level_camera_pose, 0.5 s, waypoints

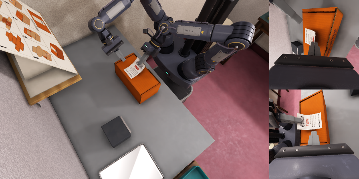R -29 714 538, 58 74 -34, -76 34 -56, 0. L 74 720 523, -49 79 -37, 64 62 47, 0. Base. Camera 1685, 5 90 44, 100 -5 0
R493678385558574466424534444000 L518680381451579463564562547000 B500500500

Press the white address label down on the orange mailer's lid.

R504687370558574466424534444000 L519684381451579463564561547012
